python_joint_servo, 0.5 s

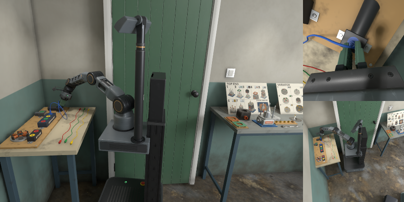R joints 33 59 54 33 64 -92, 639 -262 69, 35 35 -87, 71 -70 1, 11. Torso joints 483. Base. Camera -181 1186 631, 4 -95 -32, -100 -6 5
arm.servo_j([0.568, 1.025, 0.947, 0.571, 1.118, -1.606])
arm.gripper.move(0.011)
torso.move(0.483)
base.move(0.000, 0.000, 0.000)

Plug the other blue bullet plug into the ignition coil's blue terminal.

arm.servo_j([0.562, 1.067, 0.927, 0.570, 1.101, -1.608])
arm.gripper.move(0.000)
torso.move(0.482)
